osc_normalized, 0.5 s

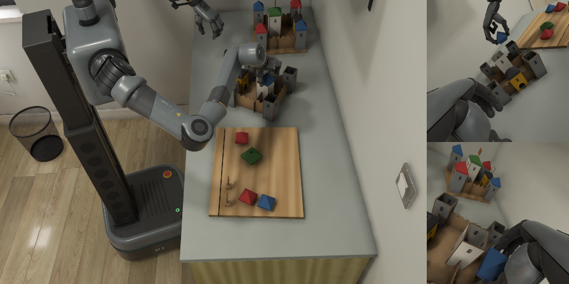R 615 -118 177, 0 1 -100, 87 48 0, 45, tips 16 16 123, 26 77 125, 6 77 125, -14 42 57. L 488 231 192, 1 0 -100, -67 74 0, 45, tips 17 -16 123, 26 -78 124, 6 -78 124, -15 -78 121. Base. Camera 155 -1202 1232, 13 63 -77, 95 -29 -8

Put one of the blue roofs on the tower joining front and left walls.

[0.054, 0.741, 0.090, 0.006, -0.016, 0.200, 0.38, 0.000, 0.000, 0.000, 0.000, 0.000, 0.000, 0.000, 0.000, 0.000, 0.000, 0.000, 0.000, 0.000, 0.000, 0.000, 0.000, 0.000, 0.000, 0.05, 0.000, 0.000, 0.000, 0.000, 0.000, 0.000, 0.000, 0.000, 0.000, 0.000, 0.000, 0.000, 0.000, 0.000, 0.000]
